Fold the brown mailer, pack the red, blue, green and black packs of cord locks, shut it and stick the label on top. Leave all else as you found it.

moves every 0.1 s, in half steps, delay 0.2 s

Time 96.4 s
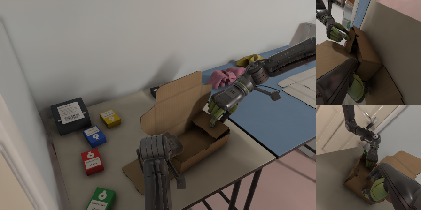C536 R551638411462592489428463441015t517526624i516568624m507544569r490541561l479539556e644562417 L506653387467587536424498435000t510467609i520455605m507454563r490457553l478458550e507632286

R489528497512502479500e472486490
R489532497516502476500e464482486
R491536499518504476500e457478482
R494538500517504474500e458478479
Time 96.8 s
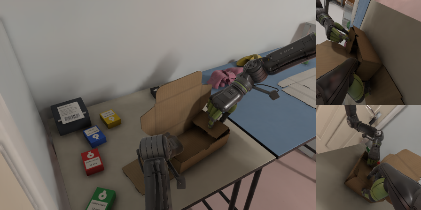C536 R550639411470595496424474440018t517525624i515573625m507544570r490541562l479539556e641559416 L506653387467587536424498435000t510467609i520455605m507454563r490457553l478458550e507632286

R494538502515504474500e456480478
R497540503514504477500e458484479
R499542504512502479500t499508498i502486499e463488482
R502542506511502482500e471494486
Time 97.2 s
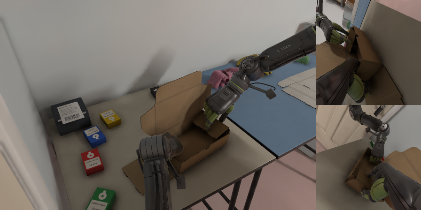C536 R549639410484598506420491441024t517523625i514581625m507544570r490541562l479539556e634552411 L506653387467587536424499435000t510467609i520455605m507454563r490457553l478458550e507632286

Rt499510498i503482499m500500499e481502493
R506538506t499512498i503481499
R507540508t499513497i503480498r500500499l500501499
Rt500514497i504479498m500500499
